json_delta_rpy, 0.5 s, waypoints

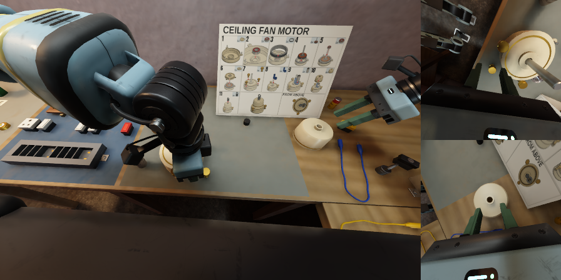R 521 -371 933, 12 49 -86, 97 -24 0, 40. L 338 58 921, 0 0 -100, 97 25 0, 40. Base. Camera 203 5 1245, 57 4 -82, 6 -100 0

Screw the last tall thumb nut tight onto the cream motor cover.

{"right": {"position": {"x": 0.0, "y": 0.0, "z": -0.1}, "rotation": {"roll": -0.1, "pitch": 0.0, "yaw": 0.1}}, "left": {"position": {"x": -0.5, "y": -8.3, "z": -1.4}, "rotation": {"roll": 0.1, "pitch": 0.0, "yaw": 26.1}}, "base": {"forward": 0.0, "left": 0.1, "turn_left": 0.0}}
